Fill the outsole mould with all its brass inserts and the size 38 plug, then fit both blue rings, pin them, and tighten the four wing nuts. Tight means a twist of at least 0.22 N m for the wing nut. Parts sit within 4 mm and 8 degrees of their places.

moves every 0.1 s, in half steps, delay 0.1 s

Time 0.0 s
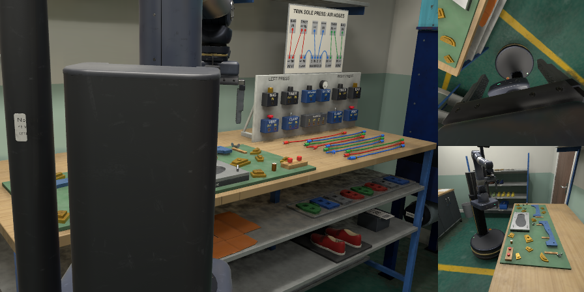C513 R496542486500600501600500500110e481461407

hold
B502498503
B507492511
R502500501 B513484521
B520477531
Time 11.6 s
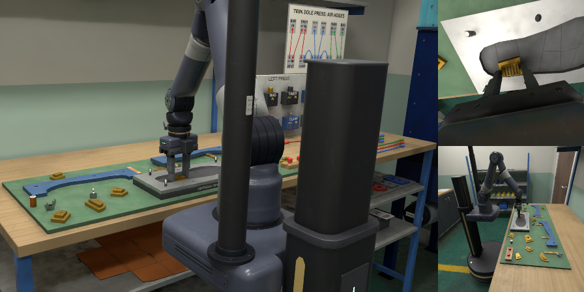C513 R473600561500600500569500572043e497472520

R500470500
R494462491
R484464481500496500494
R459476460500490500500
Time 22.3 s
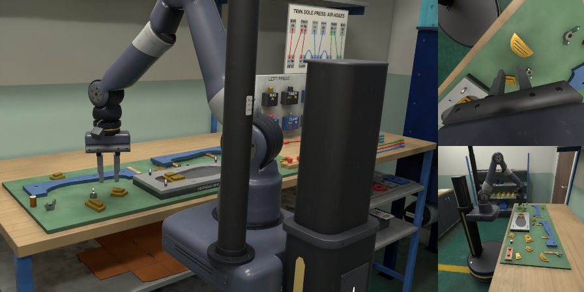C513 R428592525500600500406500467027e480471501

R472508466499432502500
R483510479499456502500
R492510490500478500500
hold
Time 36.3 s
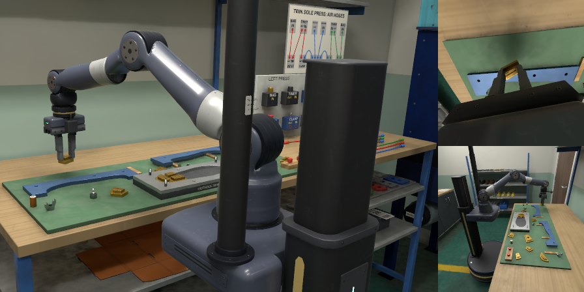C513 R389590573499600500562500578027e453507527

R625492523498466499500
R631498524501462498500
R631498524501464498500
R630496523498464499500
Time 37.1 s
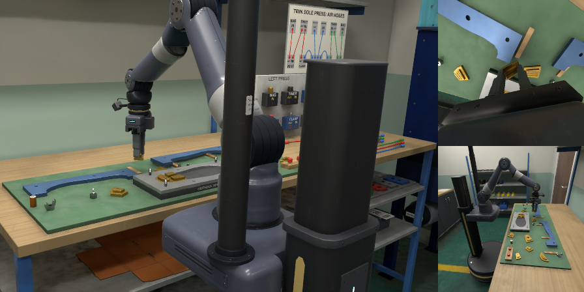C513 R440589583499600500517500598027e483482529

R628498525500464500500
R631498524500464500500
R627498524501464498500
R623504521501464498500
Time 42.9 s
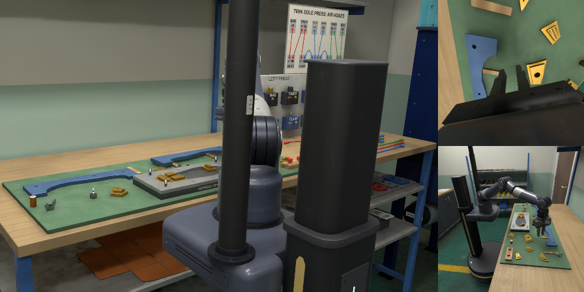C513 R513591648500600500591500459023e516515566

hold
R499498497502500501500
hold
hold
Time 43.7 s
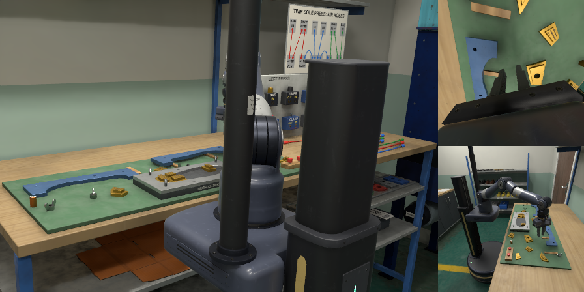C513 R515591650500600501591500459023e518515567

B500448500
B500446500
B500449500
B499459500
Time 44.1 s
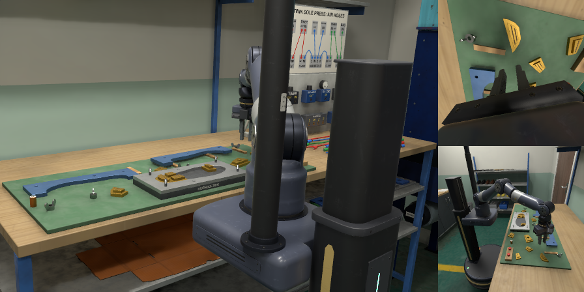C513 R532591663500600501591500459023e535515580

B499472500
hold
hold
hold
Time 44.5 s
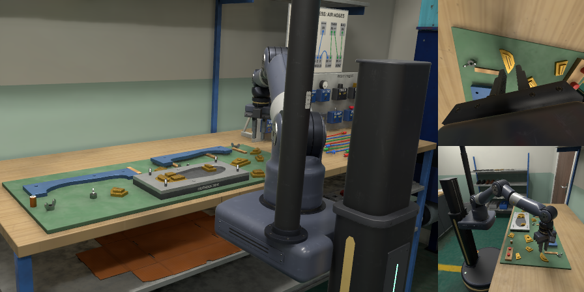C513 R542591671500600501591501459023e545514588

hold
hold
R501498498
hold
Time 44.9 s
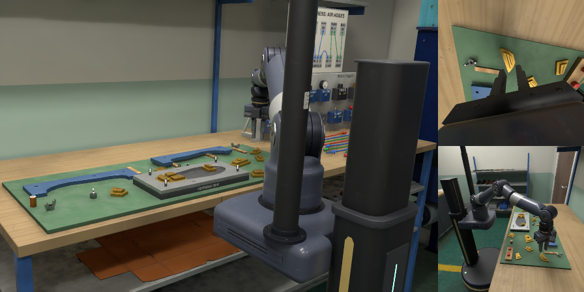C513 R542591671500600501591500459023e544515588

hold
R498522499
R497546498
R495556497
R497548498
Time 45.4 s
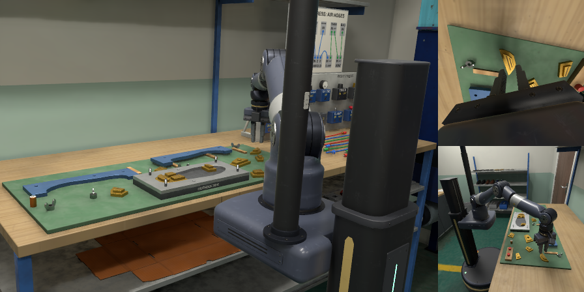C513 R541597671500600501591500459023e544517589

R499532497
R501512498
hold
hold
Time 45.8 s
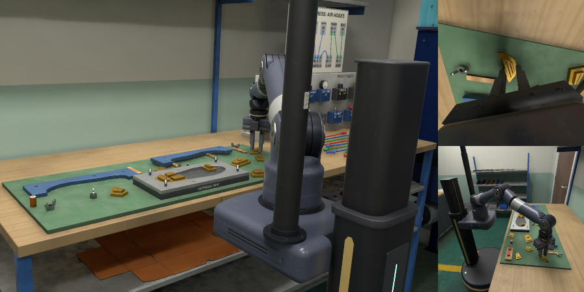C513 R541604671500600501591500459023e544520590

R501498498500500500484
hold
hold
hold
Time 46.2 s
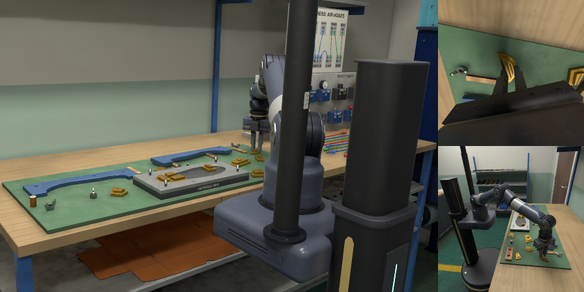C513 R541604671500600501591500459016e544520590

hold
hold
R499480497
R498460496
R495440489500496500500
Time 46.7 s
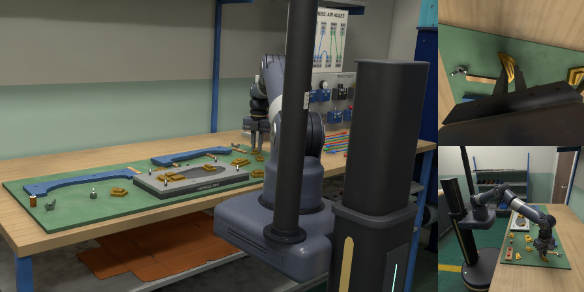C513 R541603671500600501591500459015e544520590

R490432476500492500500
R477444448500480500500
R463460419500466500500
R455480399500458500500
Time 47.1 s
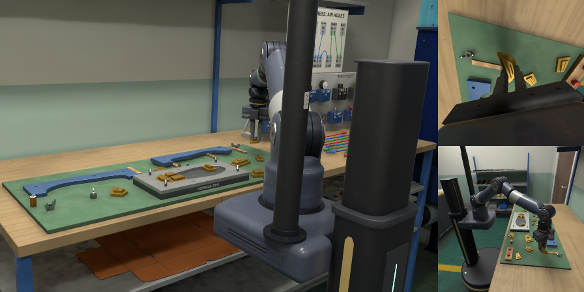C513 R538591665500600501594500466015e543508584

R449490387500454500500
R448496385499452502500
R448498382497452501500
R448498382498452499500
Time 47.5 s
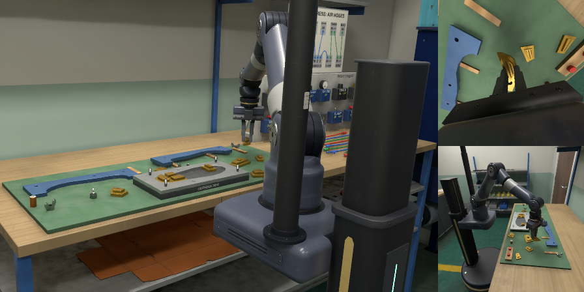C513 R528589643500600501600500499015e538489569

R446498381500452500500
R448496385499452502500
R448498385497452501500
R449504390498454499500
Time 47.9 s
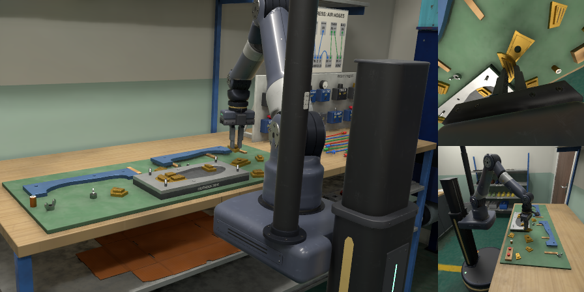C513 R516589617500600501594500534015e533477554

R454512398500458500500
R465520423499468502500
R478524451499478502500
R490524476
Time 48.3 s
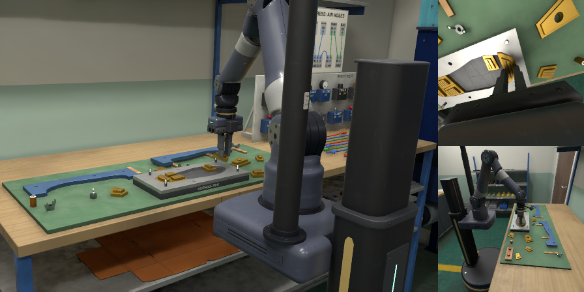C513 R506592596500600501579500561015e530472544

R498518492
R501508498500500500500
hold
R500498500
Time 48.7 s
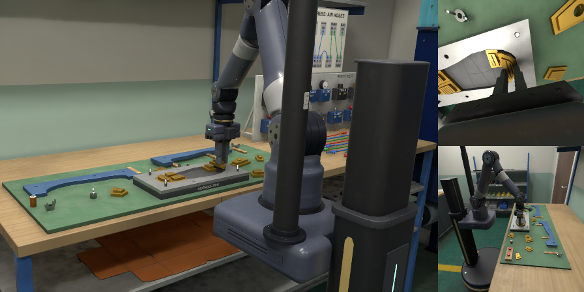C513 R505596593500600500576500565015e528472545

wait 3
R502500501
R499502502
R499504502
R500508500
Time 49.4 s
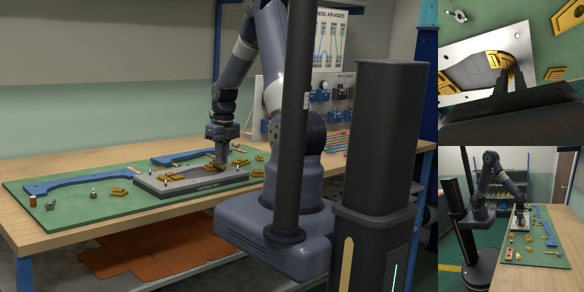C513 R505597594500600501576500565015e528473545

R501510498
R503508499
R503508499
R501508498
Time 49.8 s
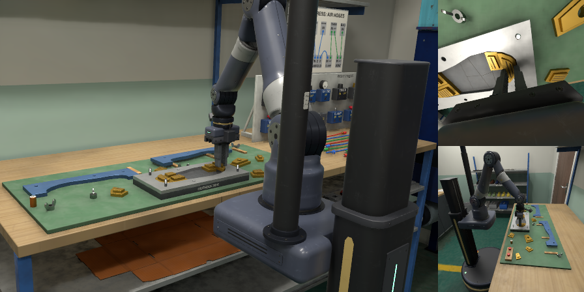C513 R505599594500600500576500565015e527474547

R501506498
hold
hold
hold
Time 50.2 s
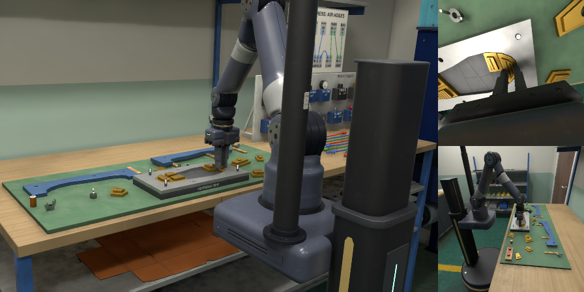C513 R505600594500600501576500565015e527474548

hold
R500500500500500500510
R500500500500500500504
R501492498
R503476499
R496462495
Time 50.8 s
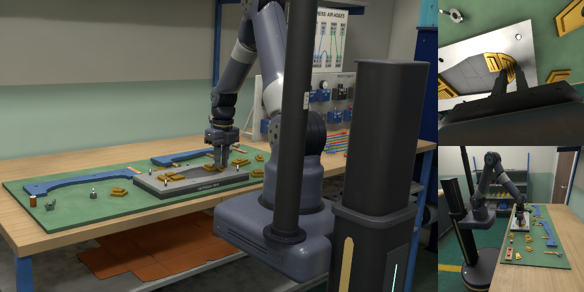C513 R505600594500600500576500565019e527474548

R485460490500504500500
R464470475500508500520
R437486454500512500500
R412496437500518500500
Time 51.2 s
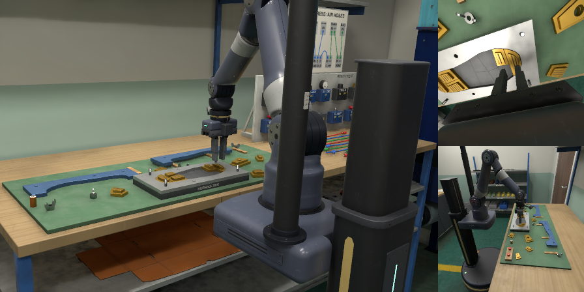C513 R501592591500600501578500562022e527471542

R398498430500522500500
R391498425499522502500
R391500423499522502500
R389500422499522502500
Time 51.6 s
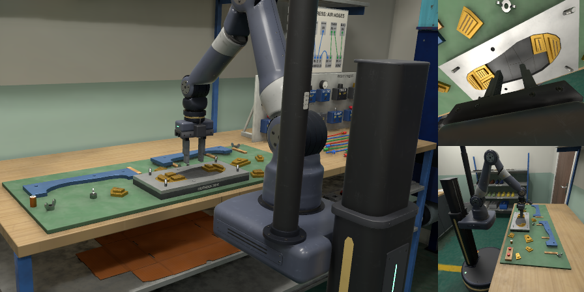C513 R483592579500600501585499552039e518471535

R391500425499522502500
R389500424499522502500
R388500423499522502500
R394502428499522502500
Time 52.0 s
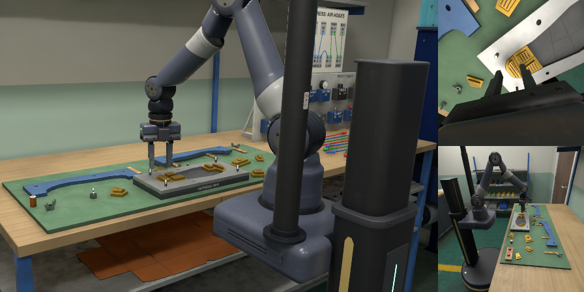C513 R456592560500600501594500535039e507474529

R404506432499520502500
R425508446499516502500
R452512467499510502500
R477510484
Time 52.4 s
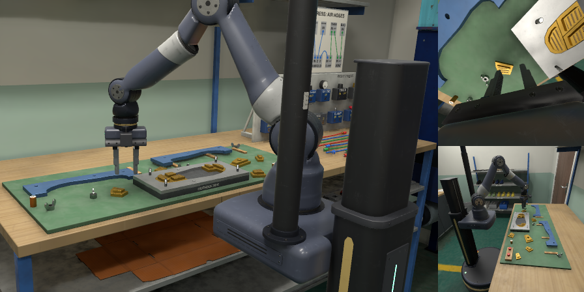C513 R435593545500600500598500521039e495479523

hold
hold
hold
hold
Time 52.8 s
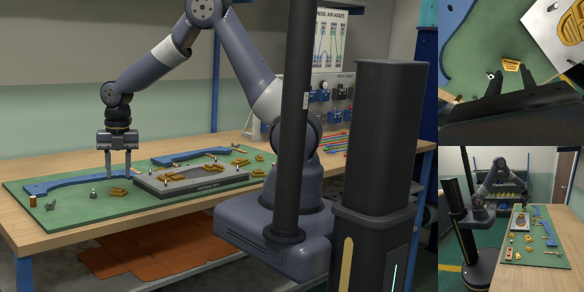C513 R432594543499600500598501520039e493481523

hold
R503500502
hold
R503498502
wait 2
R503518499502498501500
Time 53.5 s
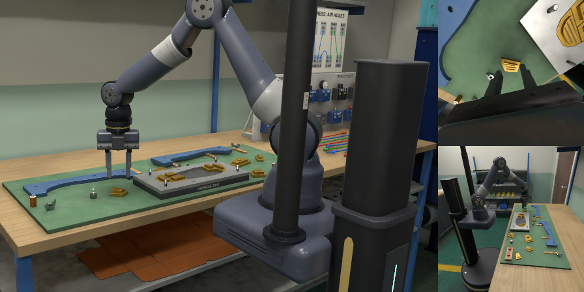C513 R432594544499600500598501520039e493481523

R503538499502494501500
R503544499500494500500
R502536501
R502524501
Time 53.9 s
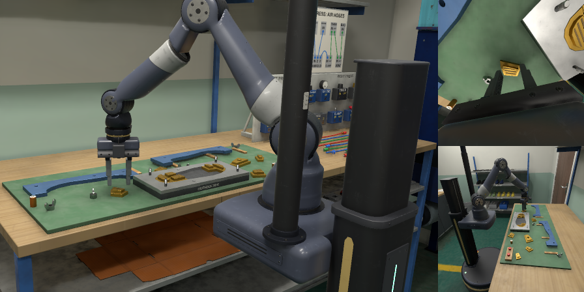C513 R432601544499600500597501523039e490484524

R502510501
R503502499
hold
hold
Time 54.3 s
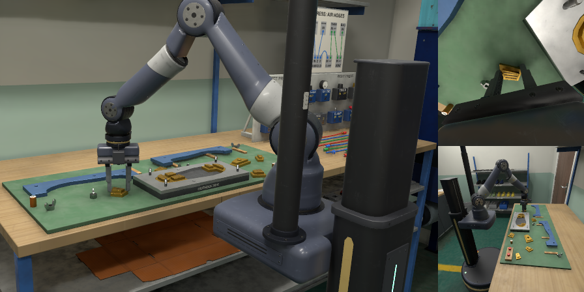C513 R432604544499600500597501523039e488486525

R502498501500500500481
hold
hold
hold
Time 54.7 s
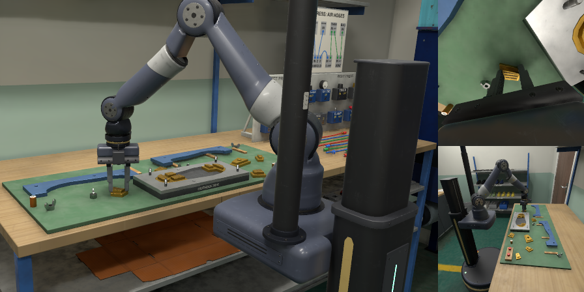C513 R432604544499600500597501523032e488486525

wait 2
R503480499
R504458501500498500500
R513436506500490500500
R524430514500476500500
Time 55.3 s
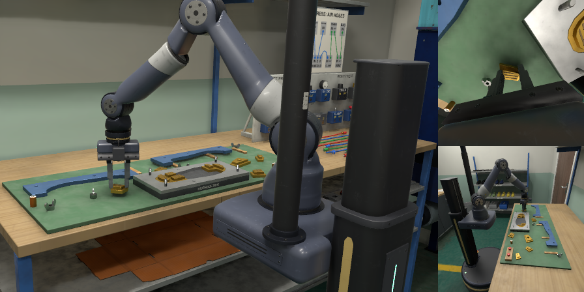C513 R432602544499600500597501523032e490484524

R550444527500452500500
R572470540500428500500
R590486552500410500500
R597494557500402500500
